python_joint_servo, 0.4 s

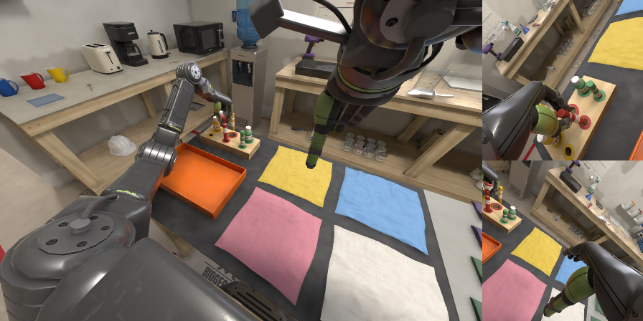R joints 127 13 -79 107 -87 101 -85, 360 33 343, 0 0 -100, 100 0 0, 96, tips 15 -12 123, 21 106 124, 4 106 125, -13 107 122, -28 104 102. L joints 59 38 -7 67 55 -95 -32, 591 407 152, 0 -1 -100, -87 49 0, 9, tips 15 -34 125, 24 -57 126, 6 -57 126, -10 -42 56, -22 -42 51. Torso joints 368. Base. Head 30 45. Camera 94 42 520, 62 35 -71, 49 -87 0
right.servo_j([2.213, 0.228, -1.377, 1.876, -1.517, 1.756, -1.488])
right.gripper.move(0.096)
right.move_thumb(0.015, -0.012, 0.123)
right.move_index(0.021, 0.106, 0.124)
right.move_middle(0.004, 0.106, 0.125)
right.move_ring(-0.013, 0.107, 0.122)
right.move_little(-0.028, 0.104, 0.102)
left.servo_j([1.022, 0.671, -0.127, 1.169, 0.962, -1.662, -0.554])
left.gripper.move(0.009)
left.move_thumb(0.015, -0.034, 0.125)
left.move_index(0.024, -0.057, 0.126)
left.move_middle(0.006, -0.057, 0.126)
left.move_ring(-0.010, -0.042, 0.056)
left.move_little(-0.022, -0.042, 0.051)
torso.move(0.368)
base.move(0.000, 0.000, 0.000)
head.move(0.515, 0.783)

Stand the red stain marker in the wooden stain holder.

left.servo_j([1.013, 0.670, -0.127, 1.172, 0.960, -1.654, -0.556])
left.gripper.move(0.000)
left.move_thumb(0.016, -0.045, 0.122)
left.move_index(0.023, -0.051, 0.124)
left.move_middle(0.006, -0.052, 0.124)
left.move_little(-0.022, -0.042, 0.052)
